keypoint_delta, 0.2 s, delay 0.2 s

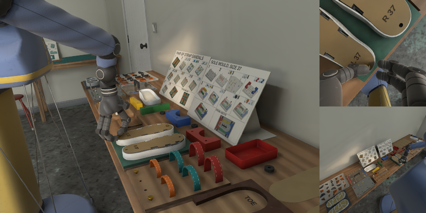R -213 445 996, 0 100 0, -59 0 -80, 17, tips 0 -20 156, 15 20 160, -15 19 160. Base. Camera 474, -3 32 95, 100 9 0

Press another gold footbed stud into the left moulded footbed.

R500502499503499505497499498t500497504i500501500m500501500
